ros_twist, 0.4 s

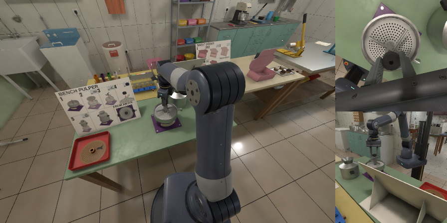R 524 196 192, 2 1 -100, 95 -32 2, 34. Camera 20 158 675, 66 3 -75, 5 -100 0

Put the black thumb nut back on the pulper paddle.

twist: {linear: {x: 0.000, y: 0.000, z: -0.009}, angular: {x: 0.00, y: 0.00, z: -0.25}}
gripper: {position: 0.022}
